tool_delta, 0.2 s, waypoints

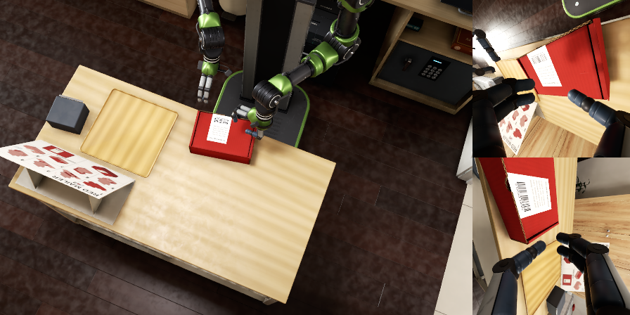R -99 1622 792, -20 55 -81, -13 -84 -53, 16, tips 0 -17 145, 12 16 147, -12 16 147. L 39 1621 682, -55 82 12, 61 50 -62, 45, tips 0 32 129, 12 -30 130, -12 -30 131. Base. Camera 2548, 1 95 32, 100 -1 0

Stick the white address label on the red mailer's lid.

R572437500511502498501t500501500i500500500m500500500 L500500501500500500501t500500500i500500500m500500500 B500500500
